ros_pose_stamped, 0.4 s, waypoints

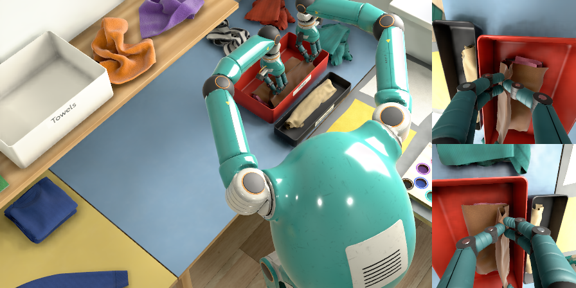R 591 -297 101, -15 -5 -99, -92 -36 16, 0, tips 0 -7 143, 12 7 145, -12 7 145. L 520 -114 99, -14 -7 -99, 92 37 -15, 0, tips 0 7 143, 12 -8 145, -12 -8 145. Base. Camera -556 604 1614, 52 -23 -82, -46 -89 -4
right_pose: {position: {x: 0.5908, y: -0.2971, z: 0.1015}, orientation: {x: 0.825, y: -0.560, z: -0.048, w: 0.065}}
right_gripper: {position: 0.0000}
right_thumb: {thumb_x: 0.0000, thumb_y: -0.0067, thumb_z: 0.1434}
right_index: {index_x: 0.0115, index_y: 0.0066, index_z: 0.1450}
right_middle: {middle_x: -0.0115, middle_y: 0.0070, middle_z: 0.1452}
left_pose: {position: {x: 0.5196, y: -0.1143, z: 0.0992}, orientation: {x: -0.557, y: -0.827, z: 0.067, w: 0.039}}
left_gripper: {position: 0.0000}
left_thumb: {thumb_x: 0.0000, thumb_y: 0.0072, thumb_z: 0.1432}
left_index: {index_x: 0.0115, index_y: -0.0075, index_z: 0.1453}
left_middle: {middle_x: -0.0115, middle_y: -0.0075, middle_z: 0.1452}
base: {forward: 0.0000, left: 0.0000, turn_left: 0.000}

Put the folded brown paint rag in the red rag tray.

right_pose: {position: {x: 0.6042, y: -0.2911, z: 0.0863}, orientation: {x: 0.824, y: -0.560, z: -0.047, w: 0.068}}
right_thumb: {thumb_x: 0.0000, thumb_y: -0.0012, thumb_z: 0.1409}
right_index: {index_x: 0.0115, index_y: 0.0025, index_z: 0.1435}
right_middle: {middle_x: -0.0115, middle_y: 0.0015, middle_z: 0.1430}
left_pose: {position: {x: 0.5339, y: -0.1078, z: 0.0861}, orientation: {x: -0.557, y: -0.827, z: 0.070, w: 0.045}}
left_thumb: {thumb_x: 0.0000, thumb_y: 0.0016, thumb_z: 0.1409}
left_index: {index_x: 0.0115, index_y: -0.0025, index_z: 0.1430}
left_middle: {middle_x: -0.0115, middle_y: -0.0033, middle_z: 0.1434}
